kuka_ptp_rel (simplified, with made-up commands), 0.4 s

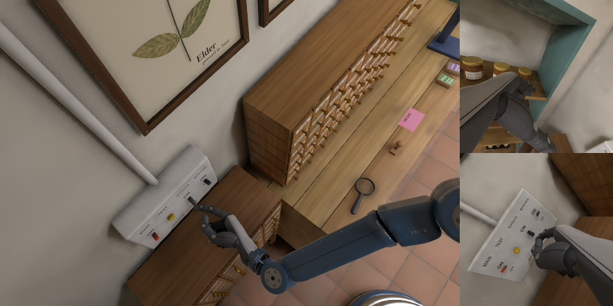R joints 83 -13 -128 53 -165 52 35, 974 279 398, 70 70 -17, 65 -71 -27, 0, tips 47 111 134, 40 156 173, 8 57 91, -14 53 83, -32 53 77. L joints -5 140 11 144 -115 80 13, 590 448 740, 79 9 -60, 12 -99 0, 136, tips 21 15 175, 30 -148 177, 6 -149 178, -18 -150 173, -40 -147 146. Torso joints 720. Camera 711 251 1255, 39 -26 -89, -73 -67 -13

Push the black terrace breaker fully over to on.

R: PTP_REL {A1 -0.57, A2 -0.95, A3 -0.82, A4 -2.83, A5 -0.12, A6 -1.35, A7 0.94}
L: PTP_REL {A1 0.00, A2 0.03, A3 0.04, A4 0.20, A5 -0.03, A6 0.12, A7 0.23}
SET_torso({t1 1.0})
